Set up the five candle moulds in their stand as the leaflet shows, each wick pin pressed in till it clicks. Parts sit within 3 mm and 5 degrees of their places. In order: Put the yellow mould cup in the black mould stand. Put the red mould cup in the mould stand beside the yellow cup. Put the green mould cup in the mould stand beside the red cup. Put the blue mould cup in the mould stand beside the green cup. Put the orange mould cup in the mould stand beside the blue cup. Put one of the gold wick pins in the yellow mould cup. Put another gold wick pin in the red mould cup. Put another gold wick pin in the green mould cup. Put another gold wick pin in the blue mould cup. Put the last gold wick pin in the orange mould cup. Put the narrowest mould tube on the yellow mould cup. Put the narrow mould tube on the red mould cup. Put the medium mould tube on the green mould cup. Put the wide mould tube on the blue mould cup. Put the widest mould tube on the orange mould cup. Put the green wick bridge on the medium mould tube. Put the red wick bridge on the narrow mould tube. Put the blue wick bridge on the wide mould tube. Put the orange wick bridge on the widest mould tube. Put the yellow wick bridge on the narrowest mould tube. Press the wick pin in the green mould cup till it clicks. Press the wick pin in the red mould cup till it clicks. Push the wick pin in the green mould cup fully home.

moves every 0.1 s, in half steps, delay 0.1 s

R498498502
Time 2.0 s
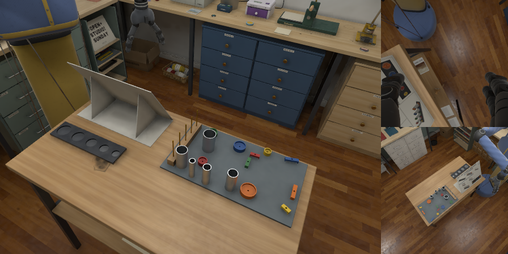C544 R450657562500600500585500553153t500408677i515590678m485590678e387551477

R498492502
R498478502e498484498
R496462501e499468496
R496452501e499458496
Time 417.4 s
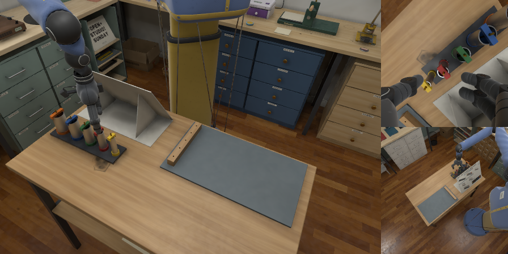C544 R419671438500600500465500594069t500448676i515539668m485539667e346549508

R507496505500486500500t500508494i500498498m500498499
R503496505500492500500t500507503i500494498m500494499
R502496502t500501499i500501500m500501500
R502496502t500503497i500499500m500499500
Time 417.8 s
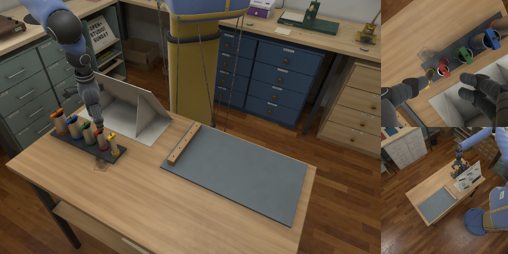C544 R420671438500600500456500590054t500459672i515535665m485536666e346549507

Rt500507494i500497499m500497499
Rt500503504i500493503m500493503
Rt500505506i500493503m500493503
Rt500507505i500493503m500493503
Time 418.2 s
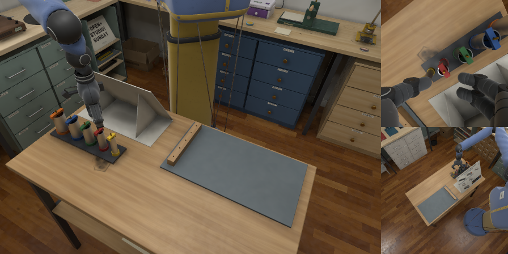C544 R420671438500600500456500590046t500464670i515532667m485533667e346549507

Rt500513502i500493503m500493503
Rt500516499i500493503m500493503
Rt500516498i500493502m500493502
Rt500510500i500493502m500496503
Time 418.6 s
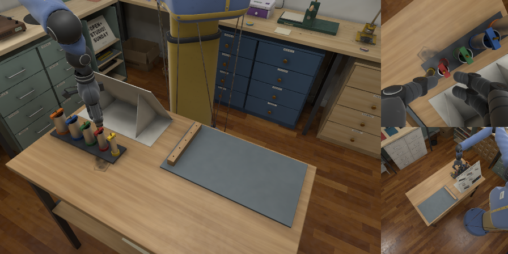C544 R420671438500600500456500590024t500478674i515525671m485525671e346549507

Rt500503503i500493502m500499503
Rt500498504i500493502m500501503
Ri500493501m500503503
Ri500495502m500504503
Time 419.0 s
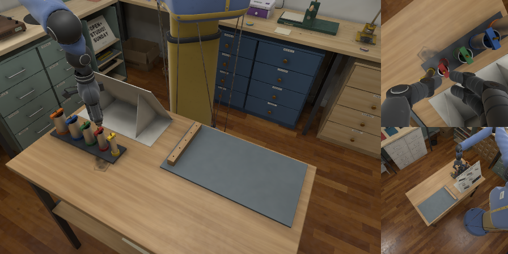C544 R420671438500600500456500590015t500483676i515517673m485523674e346549507

Ri500498502m500504503
Ri500501503m500503502
Rt500502500i500500503
Ri500501503
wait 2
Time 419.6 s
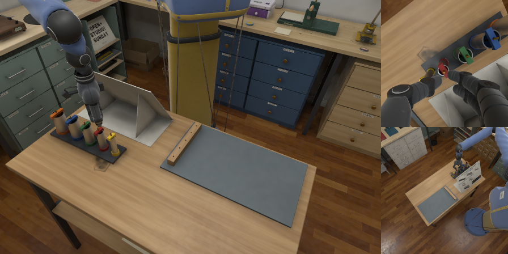C544 R420671438500600500456500590015t500484677i515515678m485528678e346549507

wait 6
R502518502
R504536501
R502534500
R502522502
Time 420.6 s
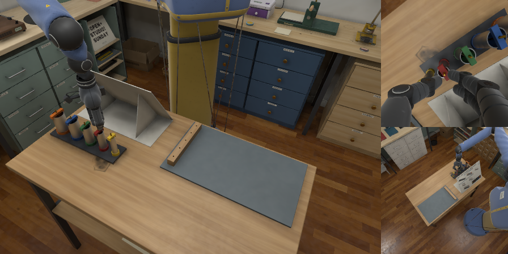C544 R420676438500600500456500590015t500484677i515515678m485528678e347550506

R501512504
R501504504
hold
hold
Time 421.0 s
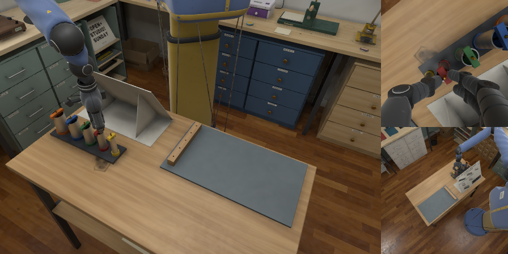C544 R420679438500600500456500590015t500484677i515515678m485528678e347550505

hold
hold
hold
R502498500
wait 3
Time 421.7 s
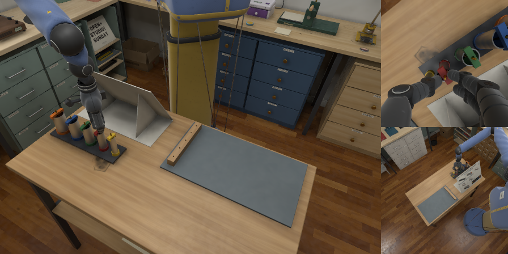C544 R420679437500600500456500590015t500484677i515515678m485528678e347551505

R503496505
hold
R501496504
hold
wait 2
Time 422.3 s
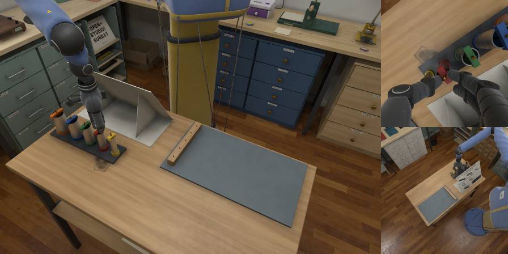C544 R420679438500600500456500590015t500484677i515515678m485528678e347551505

Rt500504500i500495500
hold
hold
hold
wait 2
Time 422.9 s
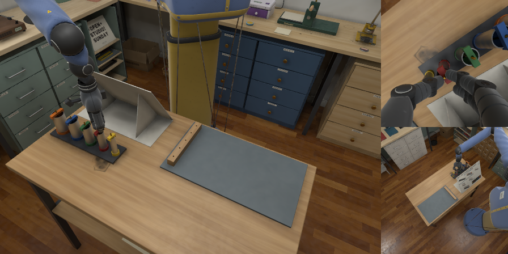C544 R420679438500600500456500590009t500488677i515511678m485528678e347551505

hold
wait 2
Rt500502499i500498498
hold
Rt500502499
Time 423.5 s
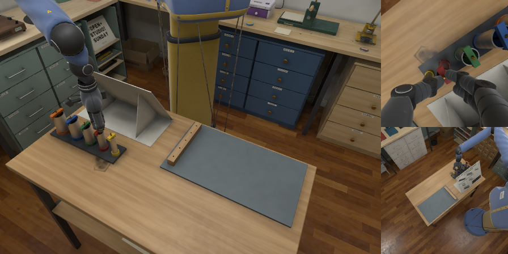C544 R420679438500600500456500590008t500488677i515510678m485528678e347551505

Rt500503498i500498498
Rt500504497i500497498
Rt500505497i500495498
Rt500505498
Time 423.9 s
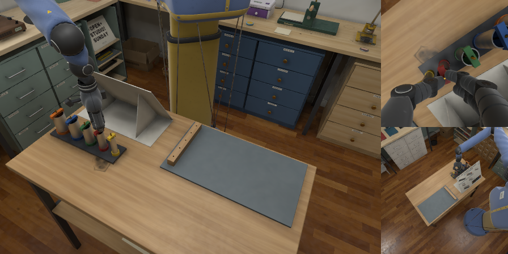C544 R420679438500600500456500590007t500490675i515509676m485528678e347551505

Ri500493499
Rt500504500
hold
hold
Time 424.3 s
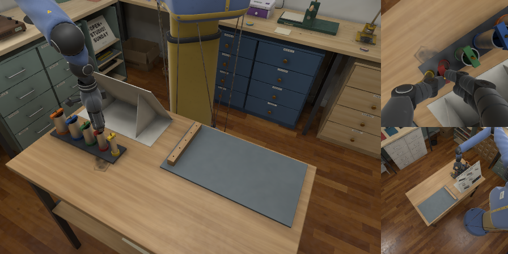C544 R420679438500600500456500590006t500490676i515509678m485528678e347551505

hold
R502494502
R502490502
R502490502
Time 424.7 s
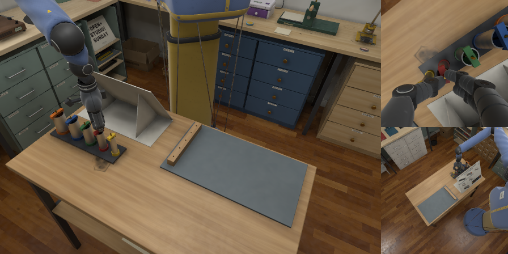C544 R420679438500600500456500590006t500491676i515509678m485528678e347550505

R501490504
R501490504
hold
R502494502
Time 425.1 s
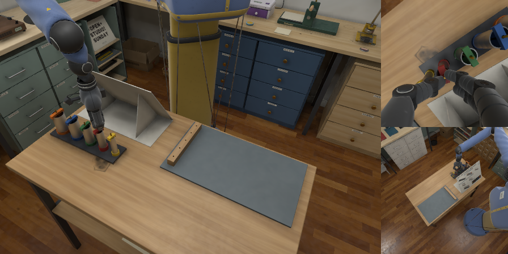C544 R420677438500600500456500590006t500491676i515509678m485528678e347550506

hold
hold
hold
hold
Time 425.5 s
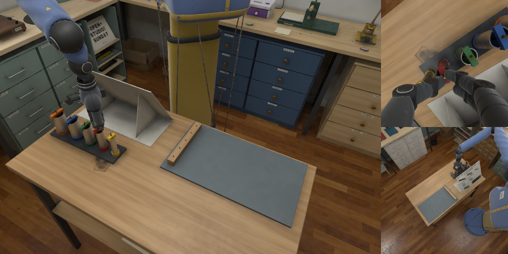C544 R420677438500600500456500590005t500491676i515509678m485528678e347550506

hold
hold
hold
hold
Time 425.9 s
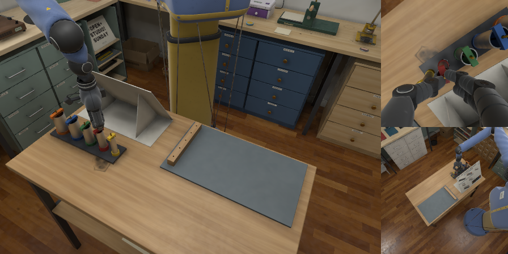C544 R420677438500600500456500590005t500491676i515509678m485528678e347550506

hold
R499496504
hold
R497496504
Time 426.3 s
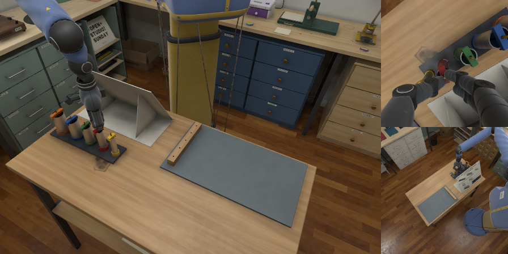C544 R420677438500600500456500590005t500491676i515509678m485528678e347550506

hold
hold
R501496504
hold
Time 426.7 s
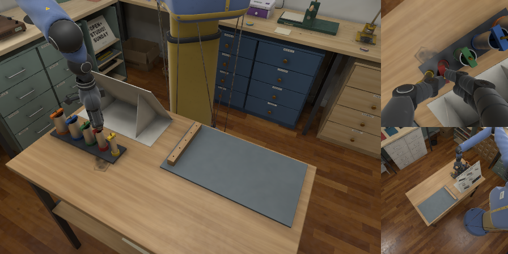C544 R419677438500600500456500590005t500491676i515509678m485528678e347550506

hold
hold
hold
hold
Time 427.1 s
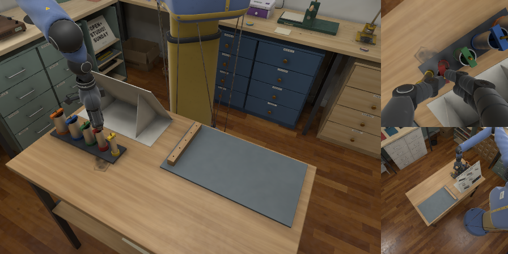C544 R419677438500600500456500590005t500491676i515509678m485528678e346550506

hold
hold
hold
hold
